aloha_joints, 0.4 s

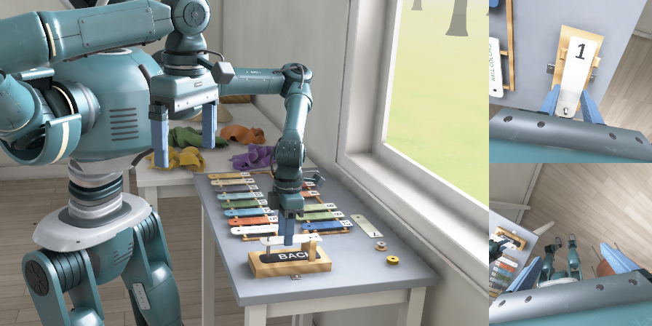R joints 130 45 -100 109 -58 98 -116, 376 -179 412, 0 0 -100, 0 -100 0, 110. L joints 89 56 -115 121 -105 68 113, 361 225 85, 0 0 -100, 70 -71 1, 39. Torso joints 466. Base. Camera 869 -810 668, -49 81 -33, 85 53 3
[1.555, 0.974, -2.014, 2.111, -1.827, 1.183, 1.965, 0.35, 2.266, 0.793, -1.752, 1.907, -1.010, 1.715, -2.031, 1.00, 0.466, 0.000, 0.000, 0.000]

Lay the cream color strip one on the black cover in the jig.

[1.469, 0.938, -2.034, 2.050, -1.901, 1.119, 1.977, 0.30, 2.266, 0.794, -1.752, 1.908, -1.010, 1.715, -2.031, 1.00, 0.466, 0.000, 0.000, 0.000]
